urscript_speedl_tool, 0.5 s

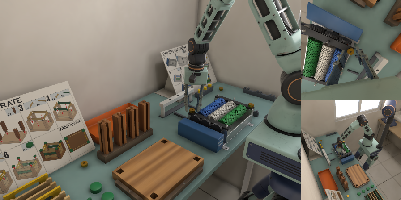R 193 537 1001, 0 100 1, -100 0 5, 36. Base. Camera 654, 0 45 89, 100 0 0

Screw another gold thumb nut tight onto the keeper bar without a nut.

speedl(in_tool([0.000, -0.001, 0.000, -0.01, 0.00, -2.21]), a=5)
rq_move(188)
set_base([0.000, 0.000, 0.000])
